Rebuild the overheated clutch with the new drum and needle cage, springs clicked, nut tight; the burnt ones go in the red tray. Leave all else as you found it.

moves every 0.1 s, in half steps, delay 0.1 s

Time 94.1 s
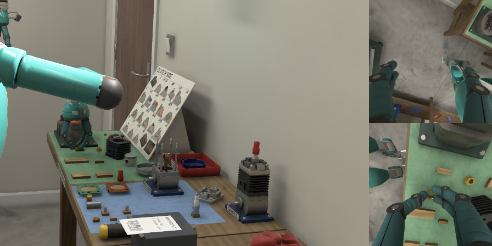C512 R414616700501600501583498556008t500486646i512510646m488512647e448559633 L324553793500600500563499422126t500575645i512426647m488426647e253499769

R485424581500474500500
R481430599500466500500
R479440607500462500500
R478452613500462500500
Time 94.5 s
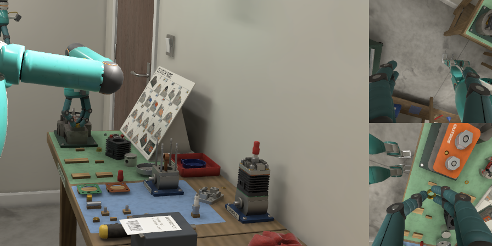C512 R412600716501600501571498571008t500486646i512510646m488512647e446551650 L324553793500600500563499422126t500575645i512426647m488426647e253499768

R478462617500460500500
R478470617500460498500
R478476613502462498500
R481486597502466498500
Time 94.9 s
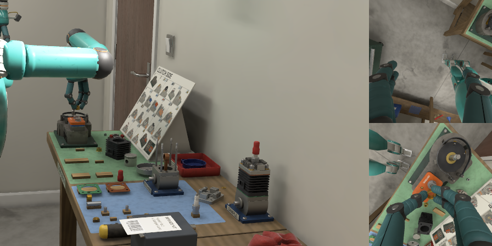C512 R407591740500600501547499588008t500486646i512510646m488512647e434544672 L324553793500600500563500422126t500575645i512426647m488426647e253498768

R487498575502472500500
R493516546502482500500
R499526520
R502520506
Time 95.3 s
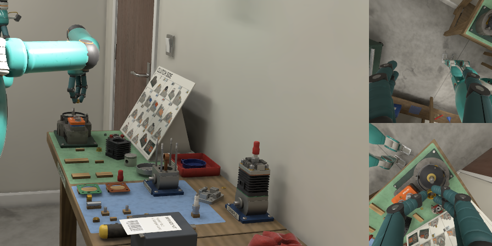C512 R403591757500600501528499596008t500486646i512510646m488512647e423542685 L324553793500600500563499422126t500575645i512426647m488426647e253499768

hold
hold
hold
hold
R488504501
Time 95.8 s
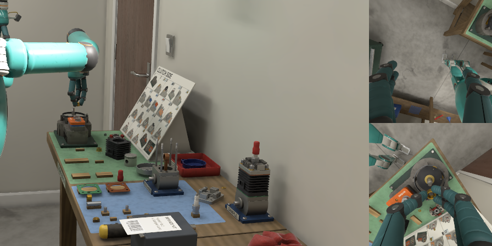C512 R403593758500600502528498596008t500486646i512510646m488512647e422543685 L324553793500600500563499422126t500575645i512426647m488426647e253499768

R478506505
R480510505
R488512503
R496514502
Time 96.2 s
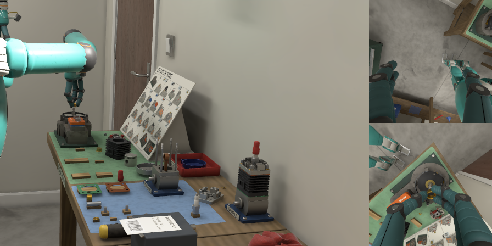C512 R400595758500600502528498596008t500486646i512510646m488512647e421544686 L324553793500600500563499422126t500575645i512426647m488426647e253499769

R500514500
R500514500
R500514500
R500510500
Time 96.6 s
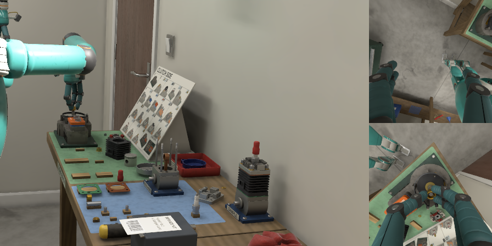C512 R399598758500600502528498596008t500486646i512510646m488512647e421545686 L324553793500600500563499422126t500575645i512426647m488426647e253499769

hold
hold
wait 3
R500500498500500498500
R500502498
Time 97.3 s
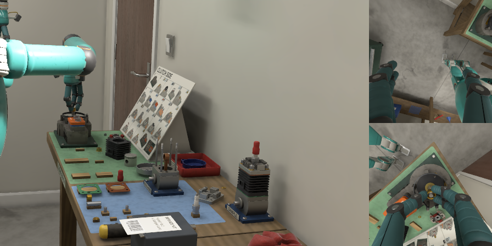C512 R399599758500600502528498596008t500486646i512510646m488512647e421546686 L324553793500600500563499422126t500575645i512426647m488426647e253499769

R500506500
R500510500
R500510500e500498500
R500512500e500498500
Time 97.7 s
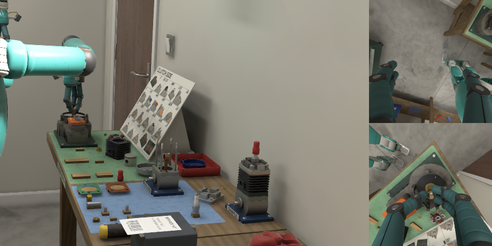C512 R399600758501600502528498596008t500486646i512510646m488512647e421547686 L324553793500600500563499422126t500575645i512426647m488426647e253499768

R500512500e500504500
R500516500e500510500
R500516500
R500516500
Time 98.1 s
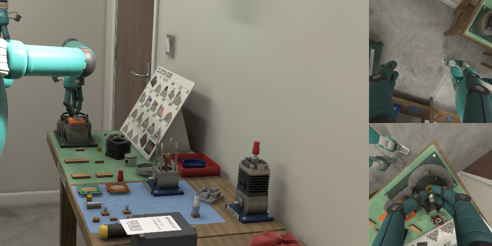C512 R399603758501600502528498596008t500486646i512510646m488512647e421547686 L324553793500600500563499422126t500575645i512426647m488426647e253499768

R500514500
hold
hold
R500502500
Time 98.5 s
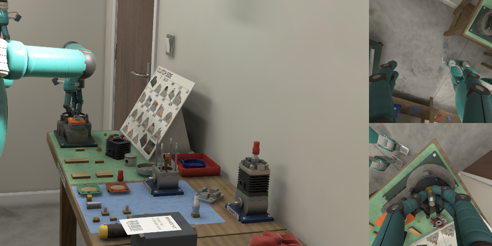C512 R399605758501600502528498596008t500486646i512510646m488512647e421549686 L324553793500600500563499422126t500575645i512426647m488426647e253499769

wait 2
Rt500507497i500496498m500493497
Rt500499500i500499500m500499500
Rt500498500i500502500m500502500
Rt500498500i500503500m500503500
Rt500497500i500504500m500504500
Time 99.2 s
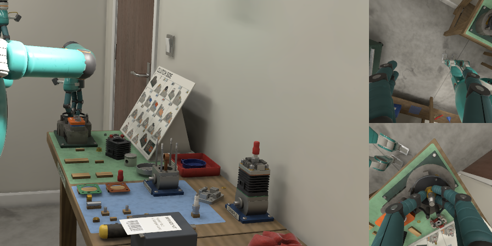C512 R399605758501600502528498596012t500484646i512511647m488513647e421549686 L324553793500600499563499422126t500575645i512426647m488426647e253499769

Rt500496500i500506500m500506500
Rt500497500i500506500
Rt500500499i500505500m500505500
Rt500501500i500502500m500501500
Rt500501500m500499500
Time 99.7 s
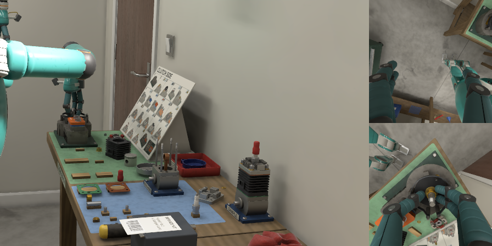C512 R399605758501600502528498596021t500480646i512517646m488519647e421549686 L324553793500600500563499422126t500575645i512426647m488426647e253499769

hold
hold
R500484500
R500464500
R500442500
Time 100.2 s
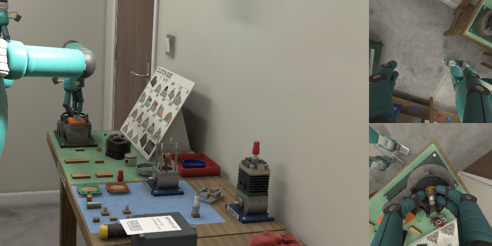C512 R399603758501600502528498596020t500481646i512518646m488518647e421548686 L324553793500600500563499422126t500575645i512426647m488426647e253499769

R505432492t500496500i500504500m500504500
R528448466t500487500i500512500m500512500
R553474433t500480500i500520500m500520500
R570500413498502502500t500475500i500525500m500525500e576506419
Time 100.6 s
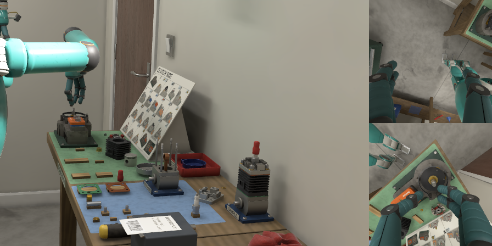C512 R403592753501600502528498596034t500474646i512525647m488524647e424542683 L323553793501600499563499422126t500575645i512426647m488426647e253499768

R574512407t500476500i500524500m500524500e572510411
R575516405e567514404
R572516407m500509499e557514402
R574516407e547510399
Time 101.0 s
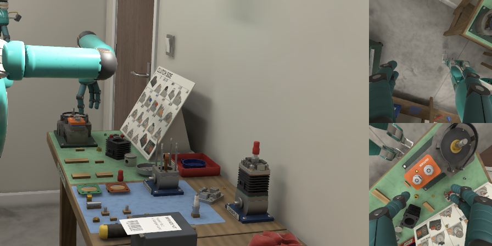C512 R419594733501600502529498596085t500448646i512550647m488550647e440545664 L324553793501600499563499422126t500575645i512426647m488426647e253499769

R577516405
R575518405
R574518407
R574516407
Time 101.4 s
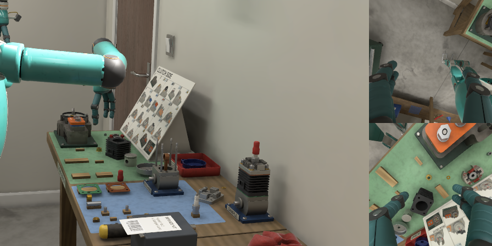C512 R435597713501600502528498596088t500447646i512551647m488552647e448547642 L324553793500600499563499422126t500575645i512426647m488426647e253499769

R574516407
R574518407
R575518405
R575522405e492486409
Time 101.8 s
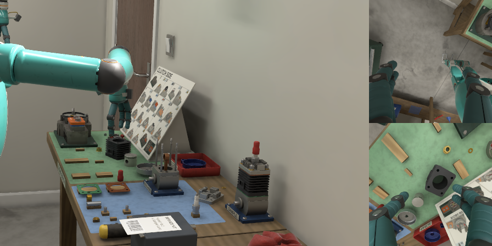C512 R451601693501600502528498596088t500447646i512552647m488552647e450547620 L324553793501600499563499422126t500575645i512426647m488426647e253499769

R572526409
R572528411
R568528416
R559526426
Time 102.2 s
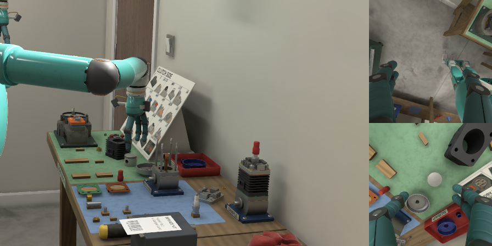C512 R467606674501600502528498596088t500447646i512552647m488552647e448545602 L324553793501600500563499422126t500575645i512426647m488426647e253499769

R546522441
R535516456
R522510471
R513504485
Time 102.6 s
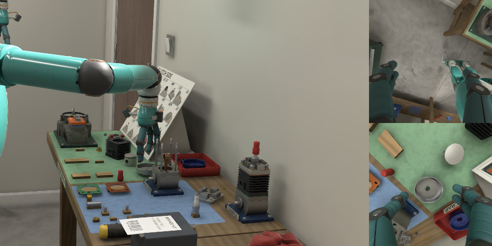C512 R476611662501600502529498596088t500447646i512552647m488552647e445544594 L324553793500600500563499422126t500575645i512426647m488426647e253499769

R504502496
hold
hold
hold
R500516500t500501500i500499500m500499500
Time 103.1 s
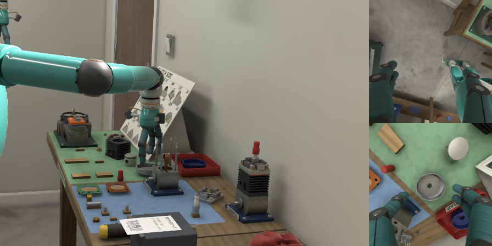C512 R477611661501600502529498596088t500447646i512552647m488552647e445544593 L324553793500600500563499422126t500575645i512426647m488426647e253499769

R500532500
R502536500
R502528500500498500500t500504500i500496500m500496500
R500522500i500495500m500495500
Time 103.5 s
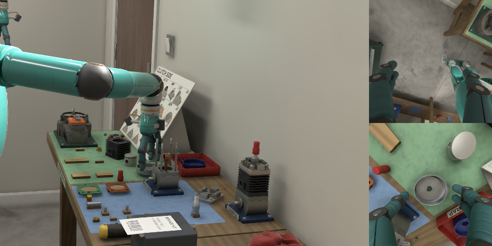C512 R477617661501600502528498596087t500447646i512551647m488551647e445547593 L324553793500600500563499422126t500575645i512426647m488426647e253499769

R500518500t500504500m500495500
R500510502i500495500m500495500
R500504500t500502500i500495500m500495500
Rt500502500i500495500m500495500
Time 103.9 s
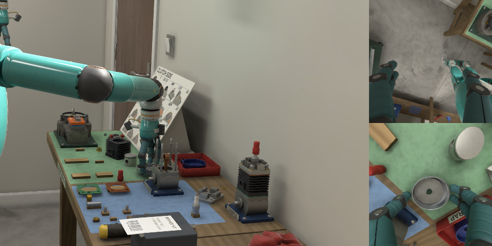C512 R477620661500600502528498596077t500452646i512545647m488546646e445549594 L324553793500600500563499422126t500575645i512426647m488426647e253499769

Rt500503500i500495500m500495500
R500500500t500503500i500495500m500495500
Rt500499500i500499500m500499500
Rt500506500i500496500m500496500
Rt500513499i500491499m500491499
Rt500518498i500487499m500487499
hold
Rt500518498i500485498m500485498
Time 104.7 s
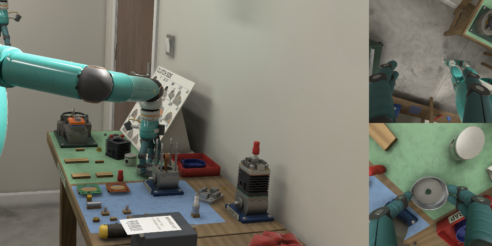C512 R477620661500600502528498596069t500455646i512540647m488541646e445549594 L324553793500600500563499422126t500575645i512426647m488426647e253499769

hold
R500496500
R500482500i500486498
R500464504
R491448515
R478440531
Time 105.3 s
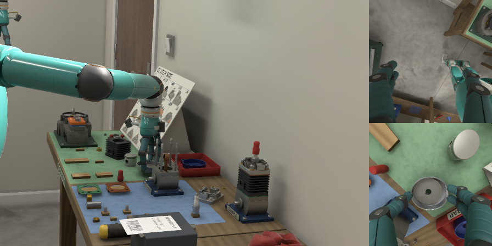C512 R477617661501600502528498596069t500455646i512540647m488541646e445547593 L324553793500600500563499422126t500575645i512426647m488426647e253499769

R460448557e512484533
R442462582e516496555
R433470598e519506569
R431472600e517508577
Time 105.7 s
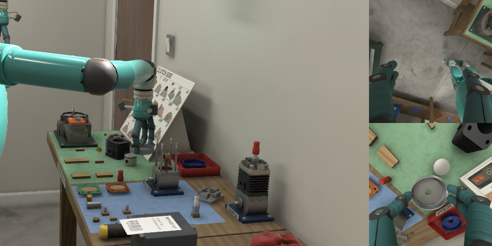C512 R469606672501600502528498596069t500455646i512540647m488541646e447544600 L324553793500600500563499422126t500575645i512426647m488426647e253499769

R429474599e514508585
R431470600e510504591
R429476597e506504597
R431476600e499500598
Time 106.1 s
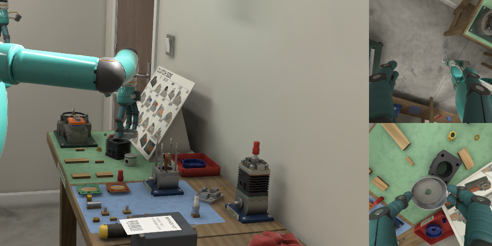C512 R454600694501600501528499596069t500455646i512540647m488541646e450546618 L324553793500600500563499422126t500575645i512426647m488426647e253499769

R431474602e491496604 Le500494496
R431476598e483494603
R429476597e475492605
R431476600e469490604
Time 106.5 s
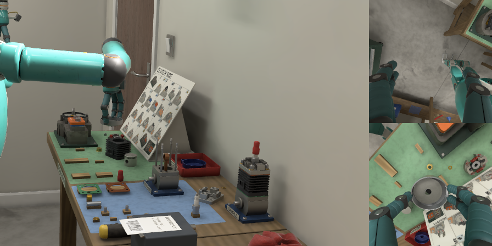C512 R440595715501600501528499596069t500455646i512540647m488541646e449545641 L324553793500600500563500422126t500575645i512426647m488426647e253498768

R431474600502500500500e461486604
R431476598e453484599
R431474596e443480596
R436478590e438480590
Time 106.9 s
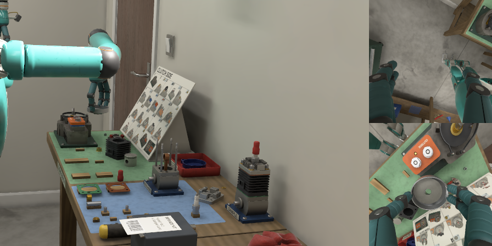C512 R425590736500600501528499596069t500455646i512540647m488541646e440543663 L324553793500600500563499422126t500575645i512426647m488426647e253498768

R447484577e443482574
R456494563
R473510538
R489520517
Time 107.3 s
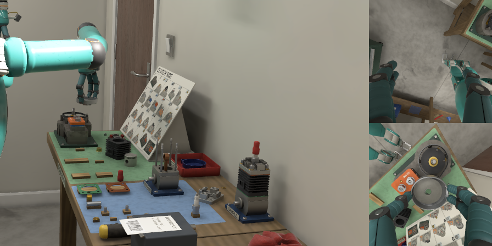C512 R413587753500600501528499596069t500455646i512540647m488541646e428539680 L324553793500600499563499422126t500575645i512426647m488426647e253498768

R498516504
R500506500
hold
hold
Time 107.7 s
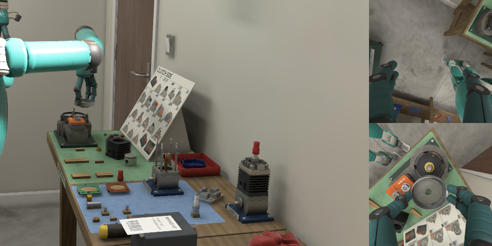C512 R411590755500600502528498596069t500455646i512540647m488541646e426541682 L324553793500600500563499422126t500575645i512426647m488426647e253498768

hold
R483500507
R465500514
R453502519
R452504521
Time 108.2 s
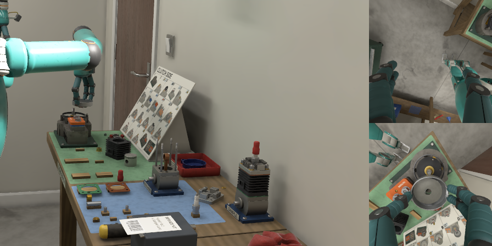C512 R408591756500600502528498596069t500455646i512540647m488541646e424541683 L324553793500600500563499422126t500575645i512426647m488426647e253498768

R467508516
R483514507
R496518502
R500516500
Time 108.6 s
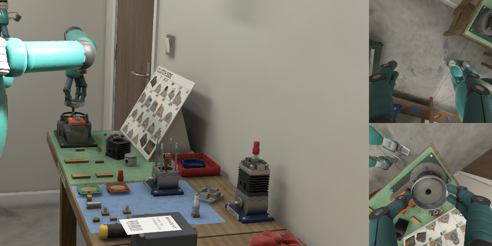C512 R401593760500600502528498596069t500455646i512540647m488541646e420542687 L324553793500600500563499422126t500575645i512426647m488426647e253498768

R500512500
R498510500
R498506498
R498504496
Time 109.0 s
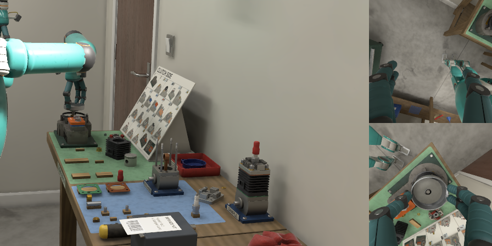C512 R400596760500600502528498596069t500455646i512540647m488541646e420544687 L324553793500600500563499422126t500575645i512426647m488426647e253498768

R498504496
R496504498
R496504498
R496506498
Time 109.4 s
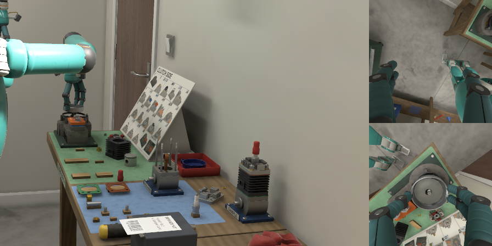C512 R400597759500600502528498596069t500455646i512540647m488541646e420545687 L324553793500600500563499422126t500575645i512426647m488426647e253498768

hold
hold
R502500500
R502502502
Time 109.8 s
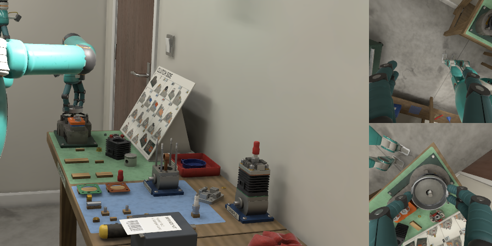C512 R399598759500600502528498596069t500455646i512540647m488541646e420545686 L324553793500600500563499422126t500575645i512426647m488426647e253498768

hold
hold
R502500500
hold
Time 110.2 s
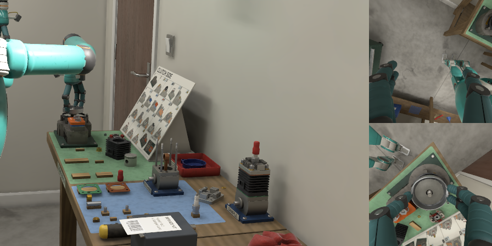C512 R400598759500600502528498596069t500455646i512540647m488541646e420545687 L324553793500600500563499422126t500575645i512426647m488426647e253498768

hold
R500498500
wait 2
R500498500500502498500
R500500500
R500502500500500500500
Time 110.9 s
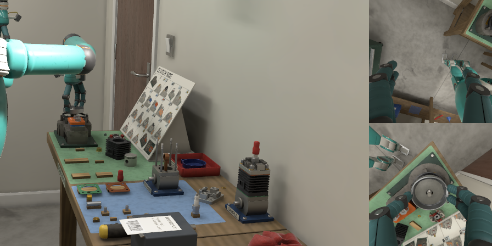C512 R400598759501600502529498596069t500455646i512540647m488541646e420545687 L324553793500600500563499422126t500575645i512426647m488426647e253498768

R500504498
R500506498
R500506500
R500508500
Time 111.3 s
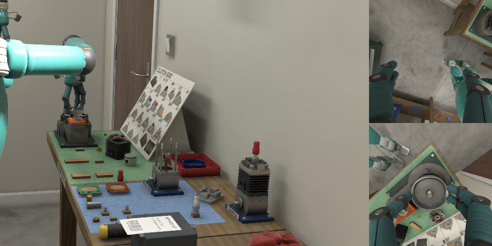C512 R400600759501600502528498596069t500455646i512540647m488541646e420546686 L324553793500600500563499422126t500575645i512426647m488426647e253498768

R500508500
R500510500
R500508500
R500506500
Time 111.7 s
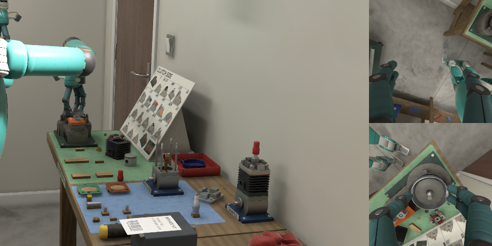C512 R400602759501600502528498596069t500455646i512540647m488541646e420547686 L324553793500600500563499422126t500575645i512426647m488426647e253498768

R500502500
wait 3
R500502500t500509499i500493499m500493499
Rt500500501i500500501m500499500
Rt500499500i500502500m500502500
Rt500498500i500503500m500503500
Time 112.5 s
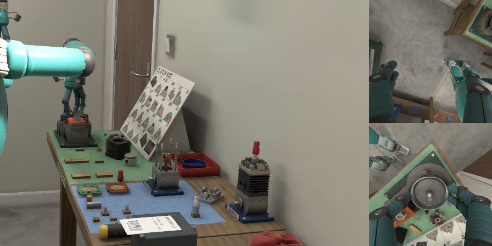C512 R400602759501600502528498596071t500453646i512541647m488542646e420548686 L324553793500600500563499422126t500575645i512426647m488426647e253498768

Rt500497500i500504500m500504500
Rt500494500i500508500m500507500
Rt500494500
Rt500498500
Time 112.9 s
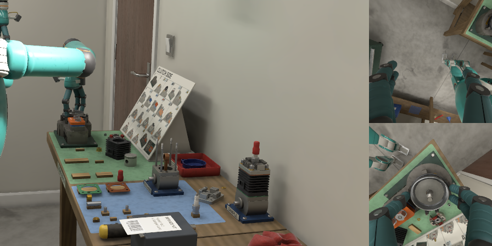C512 R400603759501600502528498596081t500449646i512547647m488547646e420548686 L324553793500600500563499422126t500575645i512426647m488426647e253498768

Rt500501500
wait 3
R500484500
R500466500
R504446500
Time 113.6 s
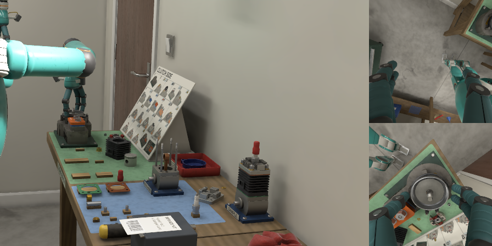C512 R400601759501600502528498596084t500448646i512550647m488549646e420547686 L324553793500600500563499422126t500575645i512426647m488426647e253498768

R514442497500496500500e506462498
R551474491498480500500e519476485
R585514488498462500500
R601542485500456500500
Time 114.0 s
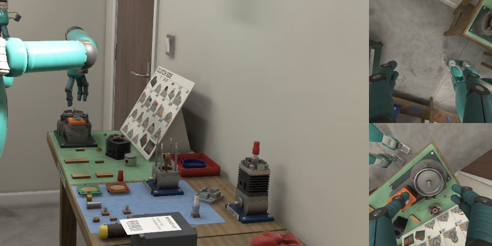C512 R405592758501600502522498597084t500448646i512550647m488549646e422541685 L323553793501600500563499422126t500575645i512426647m488426647e253498768

R603550485500456500500
R597556485500458500500
R587554486500462500500
R573548489500468498500
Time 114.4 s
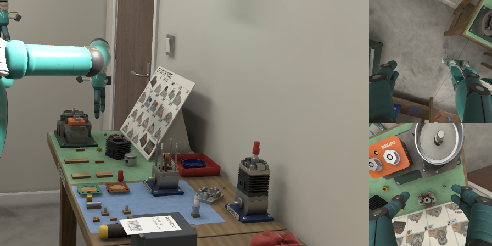C512 R426602755500600502491498600084t500448646i512550647m488550646e428546679 L324553793500600500563499422126t500575645i512426647m488426647e253498768

R561540490498474498500
R545528493498480498500
R530518496500486500500
R514508499
